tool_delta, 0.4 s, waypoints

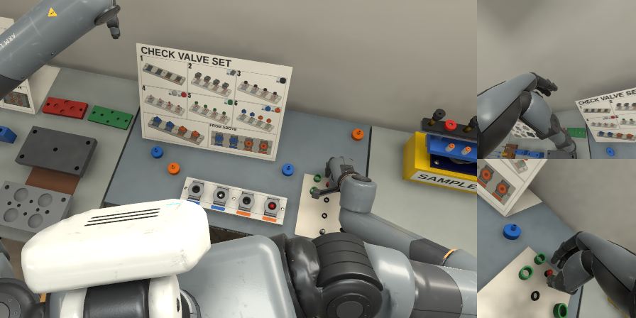R 265 990 388, 0 100 0, 10 0 100, 23, tips 17 27 123, 25 66 125, 6 66 125, -13 40 66. L -243 526 562, 0 100 0, 21 0 -98, 96, tips 17 13 122, 29 -106 123, 6 -107 125, -18 -107 121. Camera 1032, 0 91 42, 100 0 0

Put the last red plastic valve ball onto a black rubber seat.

R501501517500500500487t500506500i500493499m500491500r500500499 L500500500
